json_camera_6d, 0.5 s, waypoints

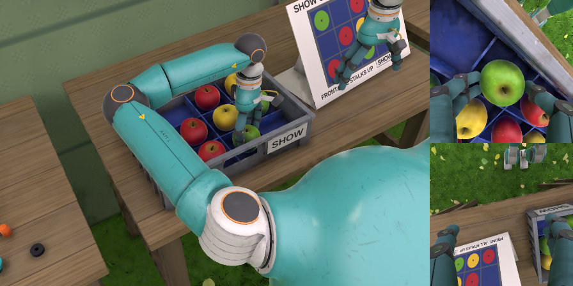R 348 -159 987, 6 69 72, -94 28 -20, 126, tips 0 -75 146, 12 74 147, -12 74 147. L 80 -26 1103, 2 76 65, -39 60 -70, 63, tips 0 42 145, 12 -39 147, -12 -38 146. Base. Camera 852, -6 -69 -72
{"right": {"position": [0.348, -0.159, 0.987], "rotation": [0.339, 0.666, -0.664, -0.939, 0.282, -0.195], "gripper": 0.126, "thumb": [0.000, -0.075, 0.146], "index": [0.012, 0.074, 0.147], "middle": [-0.012, 0.074, 0.147]}, "left": {"position": [0.080, -0.026, 1.103], "rotation": [0.921, 0.242, -0.307, -0.390, 0.600, -0.698], "gripper": 0.063, "thumb": [0.000, 0.042, 0.145], "index": [0.012, -0.039, 0.147], "middle": [-0.012, -0.038, 0.146]}, "base": [0.000, 0.000, 0.000]}

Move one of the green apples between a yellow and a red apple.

{"right": {"position": [0.348, -0.158, 0.986], "rotation": [0.339, 0.667, -0.664, -0.939, 0.282, -0.195], "gripper": 0.126, "thumb": [0.000, -0.075, 0.146], "index": [0.012, 0.074, 0.147], "middle": [-0.012, 0.074, 0.147]}, "left": {"position": [0.080, -0.022, 1.107], "rotation": [0.923, 0.236, -0.305, -0.385, 0.606, -0.696], "gripper": 0.048, "thumb": [0.000, 0.041, 0.145], "index": [0.012, -0.039, 0.148], "middle": [-0.012, -0.038, 0.147]}, "base": [0.000, 0.000, 0.000]}
